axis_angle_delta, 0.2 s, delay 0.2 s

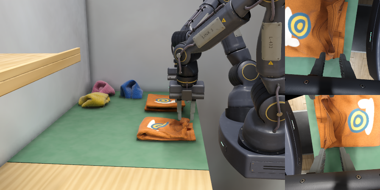R 323 -18 889, 0 17 -99, 100 0 0, 30. L 311 112 867, 0 -17 -99, -100 -1 0, 30. Base. Camera 334 1092 1192, 12 -96 -25, -99 -12 -2

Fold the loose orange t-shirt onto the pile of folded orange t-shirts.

right position: -0.2 0.4 -1.0; rotation: 0.94 -0.32 -0.16 0.4
left position: -0.1 -0.2 -2.7; rotation: -0.32 -0.94 0.07 0.1
base: 0.0 0.0 0.0
